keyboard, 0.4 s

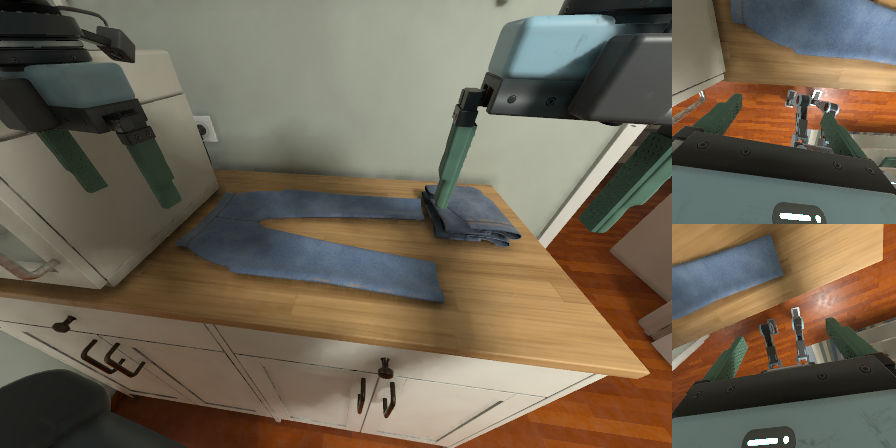R 160 109 166, 0 100 0, 96 0 -29, 110. L -248 133 235, 0 100 0, 96 0 -29, 110. Base. Camera 1245, 0 63 78, 100 0 0

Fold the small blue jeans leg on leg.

B 59 -61 4.9
